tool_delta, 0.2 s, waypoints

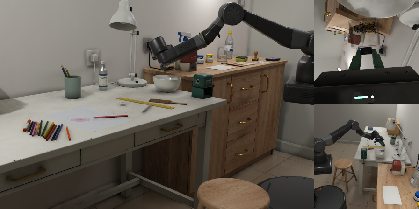R 50 254 2015, 17 32 93, -96 27 8, 27. Camera 1185, 1 25 97, 100 -3 0

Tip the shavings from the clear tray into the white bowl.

R508500491500481499473
